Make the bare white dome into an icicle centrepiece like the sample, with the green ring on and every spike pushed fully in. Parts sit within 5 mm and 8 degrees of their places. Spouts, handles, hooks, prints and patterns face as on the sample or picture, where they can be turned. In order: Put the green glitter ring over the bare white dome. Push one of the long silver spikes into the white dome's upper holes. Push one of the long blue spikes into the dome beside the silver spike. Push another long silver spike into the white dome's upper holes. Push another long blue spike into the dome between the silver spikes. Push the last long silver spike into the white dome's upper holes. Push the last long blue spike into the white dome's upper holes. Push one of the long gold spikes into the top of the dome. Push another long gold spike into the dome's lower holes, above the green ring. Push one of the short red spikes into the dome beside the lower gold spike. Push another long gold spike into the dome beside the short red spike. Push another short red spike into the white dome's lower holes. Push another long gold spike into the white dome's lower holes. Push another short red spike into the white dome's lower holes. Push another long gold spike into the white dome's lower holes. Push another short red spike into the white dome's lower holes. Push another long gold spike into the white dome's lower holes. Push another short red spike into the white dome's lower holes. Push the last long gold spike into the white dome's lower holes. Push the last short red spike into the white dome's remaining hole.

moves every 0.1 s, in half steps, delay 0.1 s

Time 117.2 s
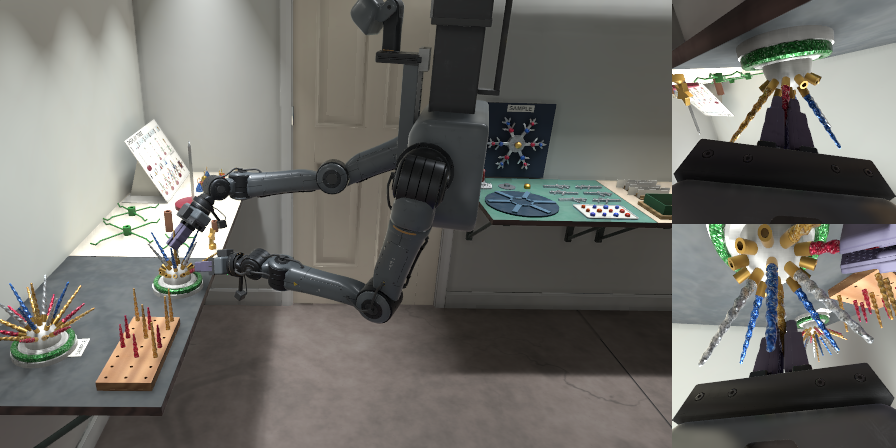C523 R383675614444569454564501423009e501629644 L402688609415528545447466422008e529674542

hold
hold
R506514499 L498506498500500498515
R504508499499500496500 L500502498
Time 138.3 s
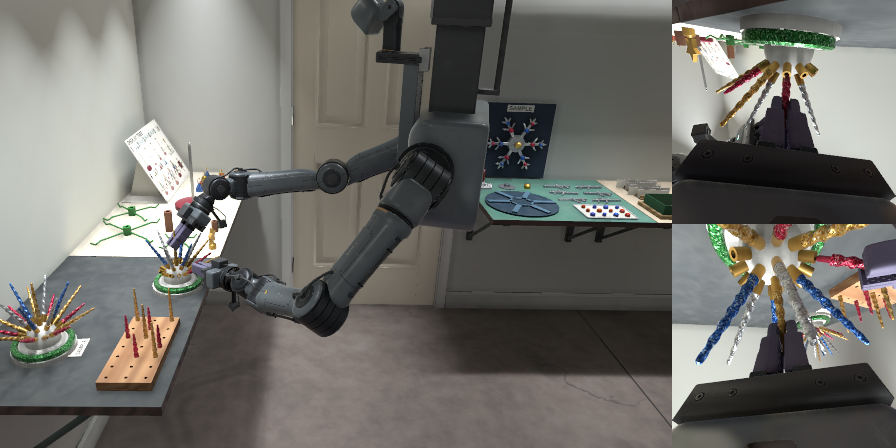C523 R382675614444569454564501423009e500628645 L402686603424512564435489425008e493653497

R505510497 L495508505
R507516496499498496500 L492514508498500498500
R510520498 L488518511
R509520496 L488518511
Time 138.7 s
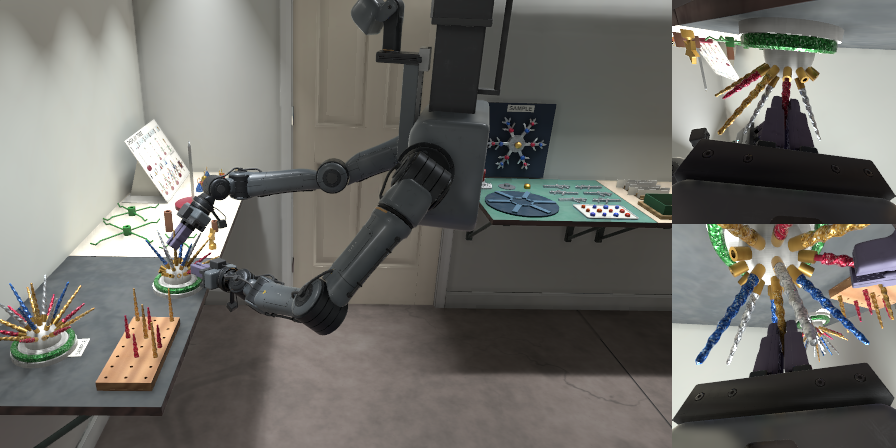C523 R383675614445569454564501424009e500628645 L400687604424512564435489425008e492654500

R511520495 L493516508
hold
hold
hold
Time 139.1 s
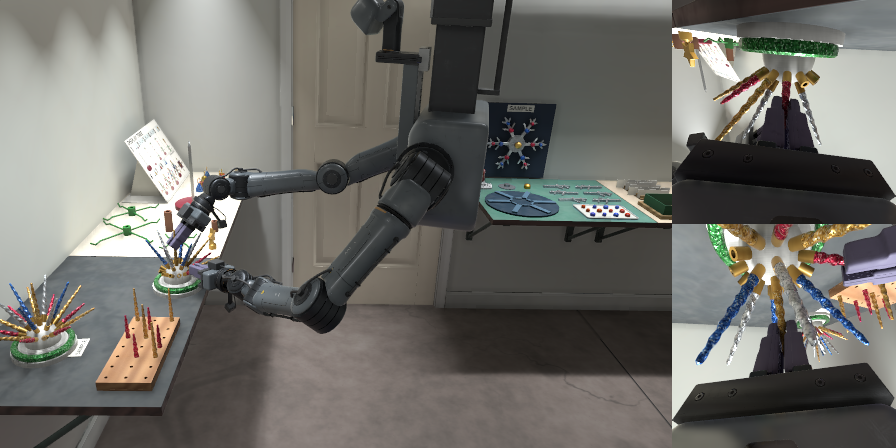C523 R383675614444569454564501423009e501628645 L400688605424511564435489425008e492654501

Le486490503
Le478482503
Le478482503
R509516496 L498508502
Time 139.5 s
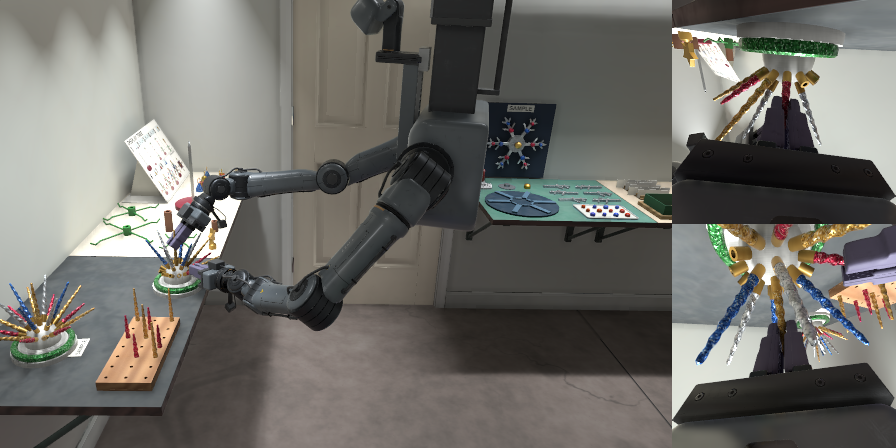C523 R383675614444569454564501423009e501628645 L400688605424511564435489425008e489651501

R505510497499500496500 L500504500500500498500
R503506497500500498500 L502502500500498498500
L504502501498492498500
L506502507498484500500
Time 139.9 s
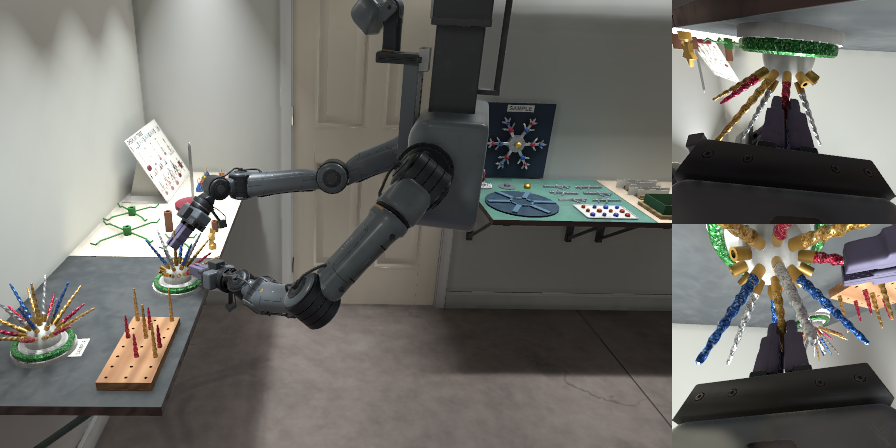C523 R382675614445569454564501423009e500628645 L400688605422512562437489423008e489651501

L509502512498476502500e508520535
L512502516497470503500
L511502520494468501500
L509502523496466501500
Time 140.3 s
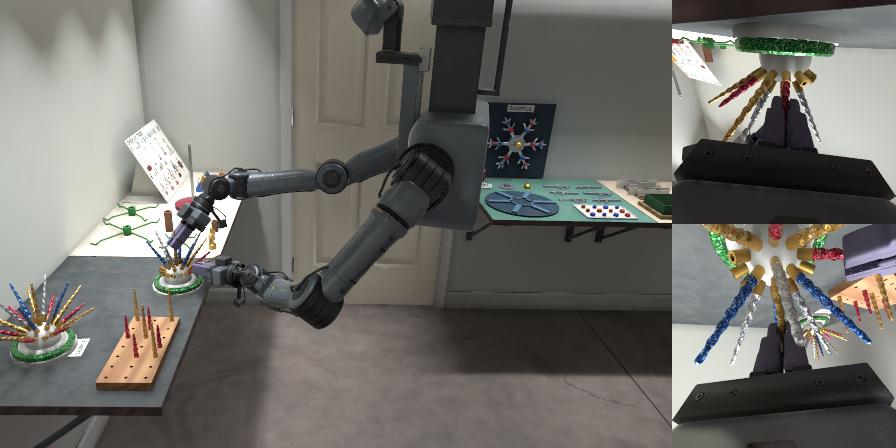C523 R383675614445570454564501423009e500628645 L402688608411512544455486412008e491657511

L507502521498466500500
L505502521498466498500
L505502523498466498500
L503502524500464498500
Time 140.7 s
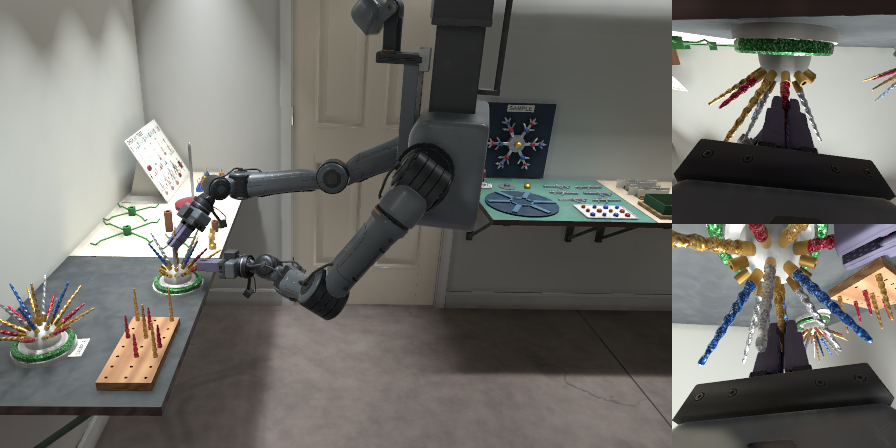C523 R383675614445570454564501423009e500628645 L403688612403511520478485404008e496661530

L501502524500464498500
L499502523500466498500
L497502523500468498500
L498504519500472498500
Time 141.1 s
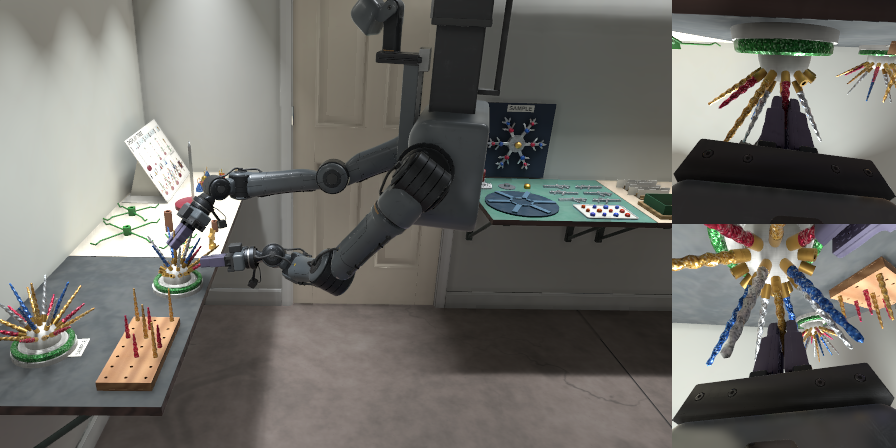C523 R382675614444569454564501423009e500628645 L403688617401511494504485401008e501658557

L499502515500480498500e511456588
R505508497 L499504504502492498500e496478528
R507514494499500496500 L496506493506506499500
R509516494 L497508488508512498500
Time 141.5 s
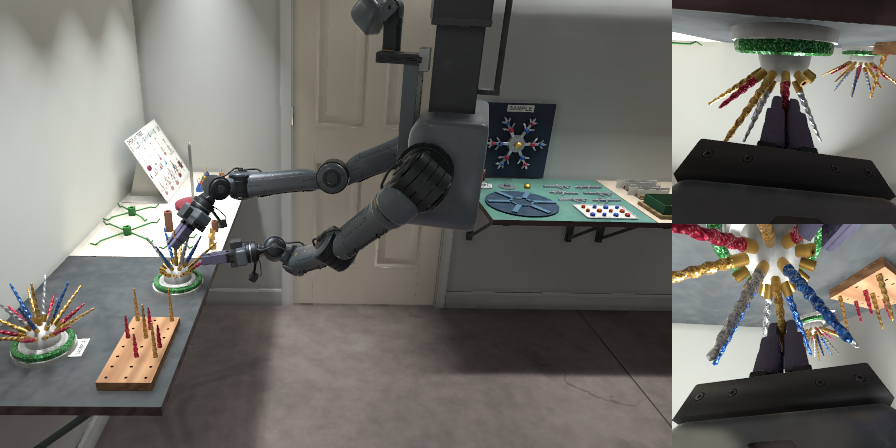C523 R383675614444569454564501423009e500628645 L403688619401512488511487401008e501654565

hold
R507514494 L498506492500502500515
R505508495 L499504496
R503506495 L499502496
